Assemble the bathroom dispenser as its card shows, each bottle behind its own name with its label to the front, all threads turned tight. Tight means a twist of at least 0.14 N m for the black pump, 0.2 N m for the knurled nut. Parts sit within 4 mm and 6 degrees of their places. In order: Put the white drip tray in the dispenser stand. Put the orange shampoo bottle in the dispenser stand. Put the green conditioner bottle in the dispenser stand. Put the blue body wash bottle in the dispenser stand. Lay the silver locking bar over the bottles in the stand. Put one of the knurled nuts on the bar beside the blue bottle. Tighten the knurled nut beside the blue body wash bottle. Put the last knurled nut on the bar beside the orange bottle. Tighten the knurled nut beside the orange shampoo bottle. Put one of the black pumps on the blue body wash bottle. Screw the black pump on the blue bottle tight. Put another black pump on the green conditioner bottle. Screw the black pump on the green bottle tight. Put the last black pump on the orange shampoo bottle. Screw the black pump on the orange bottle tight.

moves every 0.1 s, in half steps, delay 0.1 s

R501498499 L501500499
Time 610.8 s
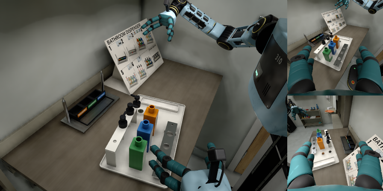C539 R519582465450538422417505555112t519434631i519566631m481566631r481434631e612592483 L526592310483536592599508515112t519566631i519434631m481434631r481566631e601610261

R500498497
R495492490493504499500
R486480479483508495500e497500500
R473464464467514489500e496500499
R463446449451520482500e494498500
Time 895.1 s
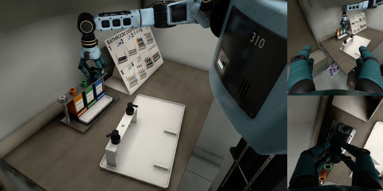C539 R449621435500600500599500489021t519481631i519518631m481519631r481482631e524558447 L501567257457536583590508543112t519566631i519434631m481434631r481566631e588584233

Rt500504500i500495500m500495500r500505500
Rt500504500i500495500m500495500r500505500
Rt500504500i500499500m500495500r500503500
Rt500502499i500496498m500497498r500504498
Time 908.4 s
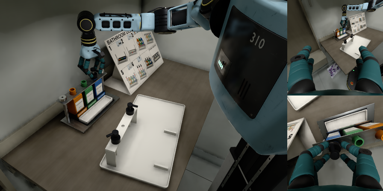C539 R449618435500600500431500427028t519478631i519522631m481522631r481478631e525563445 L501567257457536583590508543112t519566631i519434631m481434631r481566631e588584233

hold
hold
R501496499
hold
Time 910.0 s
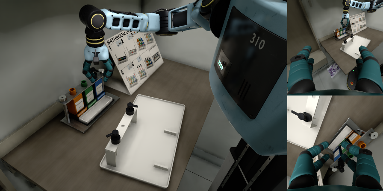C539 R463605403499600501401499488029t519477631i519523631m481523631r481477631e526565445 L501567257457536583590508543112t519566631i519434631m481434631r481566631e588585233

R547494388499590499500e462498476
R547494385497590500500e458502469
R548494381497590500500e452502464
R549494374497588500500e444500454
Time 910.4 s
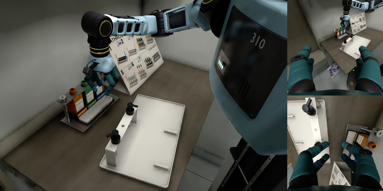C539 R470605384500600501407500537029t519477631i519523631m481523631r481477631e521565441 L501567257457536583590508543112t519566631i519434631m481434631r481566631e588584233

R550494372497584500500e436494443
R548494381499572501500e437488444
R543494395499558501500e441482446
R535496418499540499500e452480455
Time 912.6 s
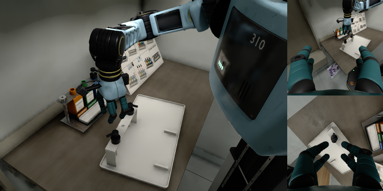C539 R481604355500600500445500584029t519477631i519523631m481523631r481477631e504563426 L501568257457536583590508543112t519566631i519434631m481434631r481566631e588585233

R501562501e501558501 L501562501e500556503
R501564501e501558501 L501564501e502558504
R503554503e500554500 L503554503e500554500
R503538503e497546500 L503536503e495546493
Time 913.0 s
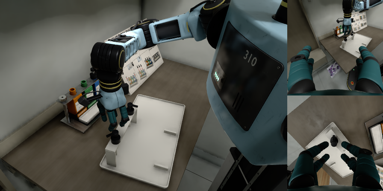C539 R481614355500600500445500584029t519477631i519523631m481523631r481477631e505572426 L501577257457536583590508543112t519566631i519434631m481434631r481566631e588594234

hold
hold
hold
hold
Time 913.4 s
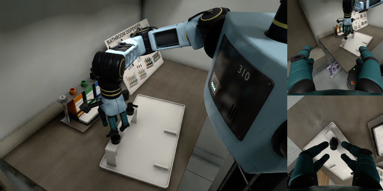C539 R481618355500600500445500584029t519477631i519523631m481523631r481477631e504578426 L501582257457536583590508543112t519566631i519434631m481434631r481566631e588599233

R504510501
R504524501
R506538500
R506548500
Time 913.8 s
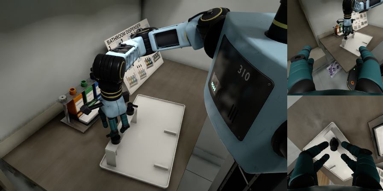C539 R482621355500600500445500584029t519477631i519523631m481523631r481477631e505578426 L501582257457536583590508543112t519566631i519434631m481434631r481566631e588599233

R506554500
R506554500499500501500
R506548500
R504540501
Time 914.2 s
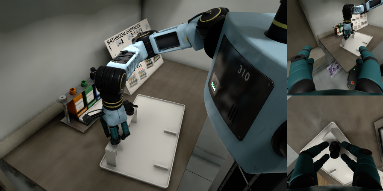C539 R482629354500600500445500584029t519477631i519523631m481523631r481477631e506581426 L501582257457536583590508543112t519566631i519434631m481434631r481566631e588599233

R504526501
R503514503
hold
Rt500505500i500495500m500495500r500505500
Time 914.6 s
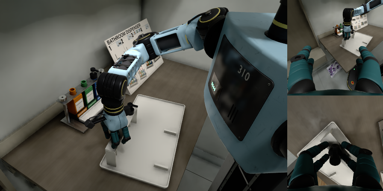C539 R482634354500600500445500584029t519477631i519523631m481523631r481477631e508583426 L501582257457536583590508543112t519566631i519434631m481434631r481566631e588599233

hold
Rt500505500i500495500m500495500
Rt500505500i500495500m500495500r500505500
Rt500505500i500495500m500495500r500505500
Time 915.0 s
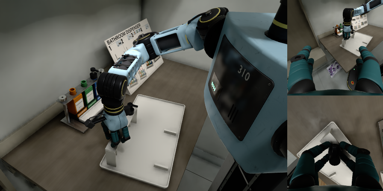C539 R482634354500600500445500584019t519482631i519518631m481519631r481481631e508583427 L501582257457536583590508543112t519566631i519434631m481434631r481566631e588599233

Rt500505500i500495500m500495500r500505500
Rt500505500i500495500m500495500r500505500
Rt500499500i500495500m500495500r500505500
Rt500499500i500500499m500495500r500499500
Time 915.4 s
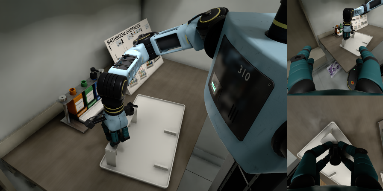C539 R482633354500600500445500584011t519487631i519514632m481515631r481486631e508583427 L501582257457536583590508543112t519566631i519434631m481434631r481566631e588599233

Rt500505498i500493497m500493497r500507497
Rt500511496i500486494m500487494r500514494
Rt500515494i500481491m500482491r500521490
Rt500509496i500487494m500489495r500514494
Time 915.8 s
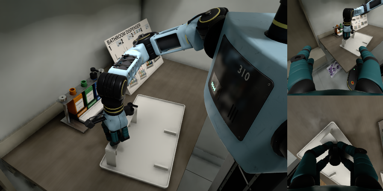C539 R482634354500600500445500584007t519489630i519512631m481512630r481488631e508583427 L501582257457536583590508543112t519566631i519434631m481434631r481566631e588599233

Rt499507497
Ri500487495r500512495
hold
hold
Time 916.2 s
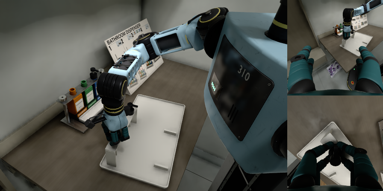C539 R482634354500600500445500584006t519490630i519512630m481512630r481488630e508583427 L501582257457536583590508543112t519566631i519434631m481434631r481566631e588599233

R501486501
R501470501
R501442501
R501418501
R501390501i500486494m500488495r500513494e470450500
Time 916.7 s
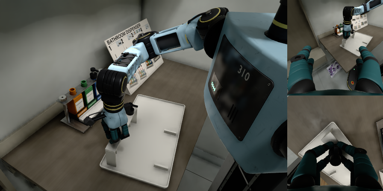C539 R482630354500600499445500584006t519490630i519512631m481512630r481488630e507582427 L501582257457536583590508543112t519566631i519434631m481434631r481566631e588599233

R500370503500498500500t500509497i500484493m500486494r500515493e461418504
R495358514500486500500t500510496i500482492m500484493r500517492e462390514
R486362530501470499500i500481491m500483492r500518491e474374525
R467392559501446499500e502396542
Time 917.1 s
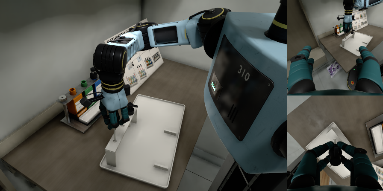C539 R482610355499600499444500583005t519490630i519512631m481511630r481489630e502571427 L501582257457536583590508543112t519566631i519434631m481434631r481566631e588599233

R450428587501428499500t499510495i500482491r500517492e528426558
R442460601500416500500
R440478606500412500500
R443488600500410500500
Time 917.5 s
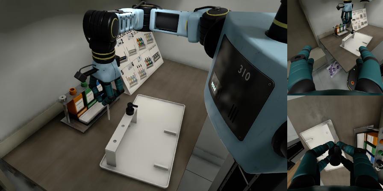C539 R475596366499600499419500558004t520491630i519511630m481510630r481489630e504557435 L501582257457536583590508543112t519566631i519434631m481434631r481566631e588599233

R444492596500410500500
R447494590501410501500 L503500500
R448492588501408501500
R448492588501408501500
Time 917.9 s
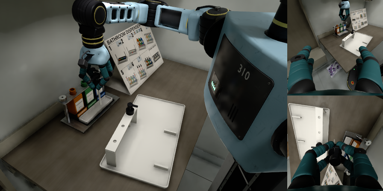C539 R465595382500600498401500511004t520491630i519511630m481510630r481489630e511555442 L501582257457536583590508543112t519566631i519434631m481434631r481566631e588599233

R448492591501408501500
R447494593501410501500
R446496594501410501500
R443498597501410501500
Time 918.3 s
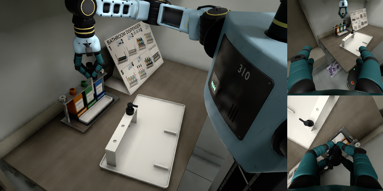C539 R456593396500600498408500461004t520491630i519511630m481510630r481489630e514554445 L501582257457536583590508543112t519566631i519434631m481434631r481566631e588599233

R440498600501412501500
R443496597501422501500
R450494587501434501500
R464506562501452501500
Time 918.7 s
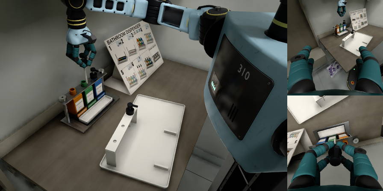C539 R446593412501600498437499422004t520491630i519511630m481510630r481489630e514554445 L501582257457536583590508543112t519566631i519434631m481434631r481566631e588599233

R479518535501468501500e497494497
R492520514503482503500e500500500
Re501498501
hold
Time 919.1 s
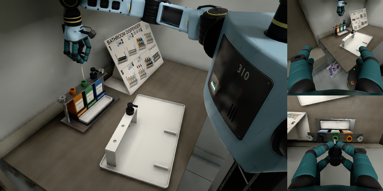C539 R441595420501600499456499410004t520491630i519511630m481510630r481489630e513553444 L501582257457536583590508543112t519566631i519434631m481434631r481566631e588599233

hold
hold
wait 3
R503498497
hold
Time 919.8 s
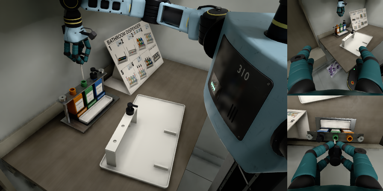C539 R441596420500600500457500410004t520491630i519511630m481510630r481489630e513553445 L501582257457536583590508543112t519566631i519434631m481434631r481566631e588599233

hold
hold
R501514499499496501500
R503530497497494503500
R501552499
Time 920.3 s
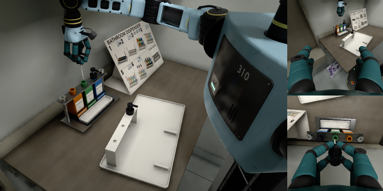C539 R441596420500600499458499409004t520491630i519511630m481510630r481489630e513553444 L501582257457536583590508543112t519566631i519434631m481434631r481566631e588599233

R503570500
R503582500
R503584500
R503574500
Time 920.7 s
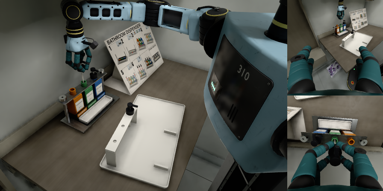C539 R441607420499600498460498408004t520491630i519511630m481510630r481489630e514557445 L501582257457536583590508543112t519566631i519434631m481434631r481566631e588599233

R503558500
R503536500
hold
hold
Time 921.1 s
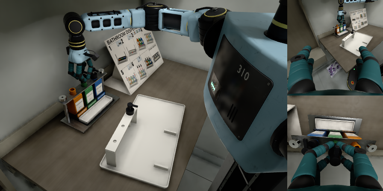C539 R441617420499600498460498408004t520491630i519511630m481510630r481489630e514560445 L501582257457536583590508543112t519566631i519434631m481434631r481566631e588599233

hold
hold
R503500500500498500500
R503504500500494500500
R504508501500492500500
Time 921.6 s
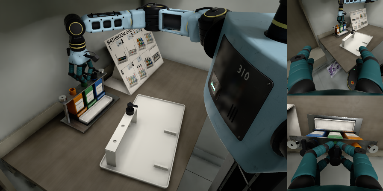C539 R441618420499600498460498408004t520491630i519511630m481510630r481489630e515560445 L501582257457536583590508543112t519566631i519434631m481434631r481566631e588599233

R503510500
R503512500
R503512500
R503512500
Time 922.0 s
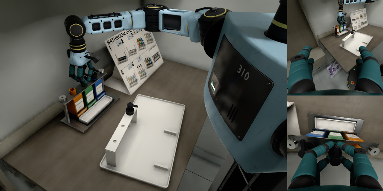C539 R441620420499600498463498407004t520491630i519511630m481510630r481489630e515561445 L501582257457536583590508543112t519566631i519434631m481434631r481566631e588599233

R503512500
R503510500
hold
R503498500
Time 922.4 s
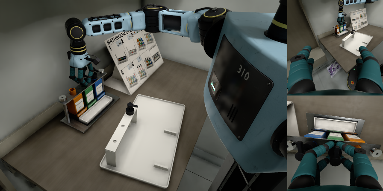C539 R441622420499600498463498407003t520491630i519510630m481510630r481489630e515561445 L501582257457536583590508543112t519566631i519434631m481434631r481566631e588599233

hold
hold
hold
hold
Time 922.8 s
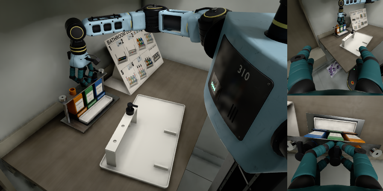C539 R441621420499600498463498407003t520491629i519510630m481510630r481489630e515561445 L501582257457536583590508543112t519566631i519434631m481434631r481566631e588599233

hold
R503500500501542499500
R503500500503584497500
R501500499503618497500
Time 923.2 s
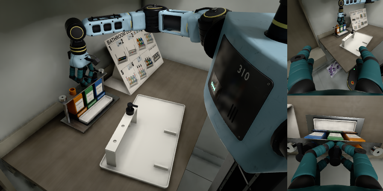C539 R441621420499600499453499412003t520491630i519510630m481510630r481489630e515561445 L501582257457536583590508543112t519566631i519434631m481434631r481566631e588599233

R501500499501630499500
R503500500500634500500
R503500500500636500500e500500500
R503500500500636500500
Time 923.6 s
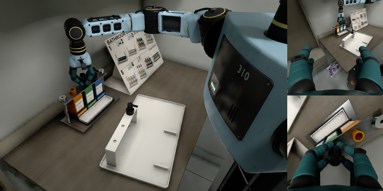C539 R441622420500600500407500464004t520491630i519510630m481510630r481489630e514562444 L501582257457536583590508543112t519566631i519434631m481434631r481566631e588599233

R503500500501636501500
R503500500501636501500
R503500500501634501500
R503500500500634500500
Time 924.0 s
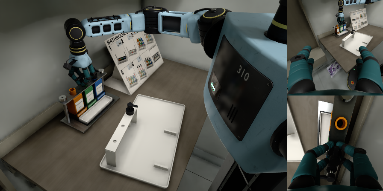C539 R441622420500600500408500539003t520491630i519510630m481510630r481489630e514563444 L501582257457536583590508543112t519566631i519434631m481434631r481566631e588600233

R501500499499636501500
R501500499499636501500e499500499
R501500499501628501500i500483492
R503500500500592500500t499505498i500489495m500490496r500511495
